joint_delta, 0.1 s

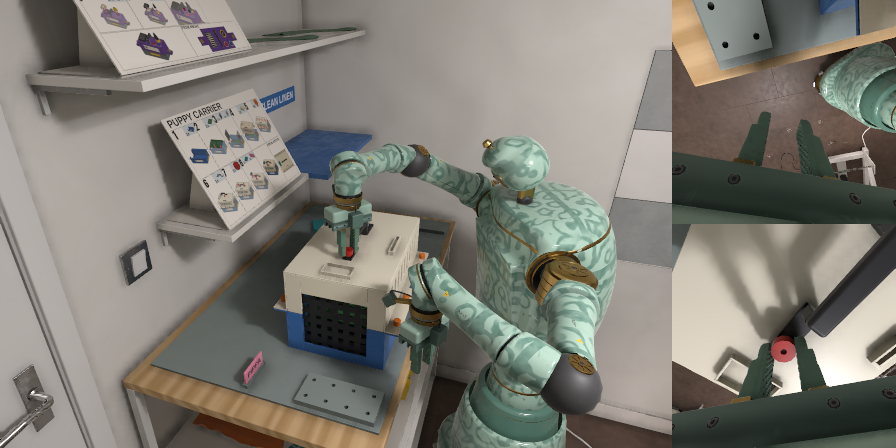R joints 132 -8 -108 47 -92 118 -108, 541 41 1154, 0 1 -100, -87 -49 -1, 25. L joints 107 69 -83 126 143 -124 52, 398 303 1018, 0 2 -100, -76 -65 -1, 30. Torso joints 277. Base. Camera 597 1039 1728, -2 -89 -45, -100 3 -1

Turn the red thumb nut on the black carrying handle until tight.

R499499499498498504786495 L501500500500500500501500 B500500500
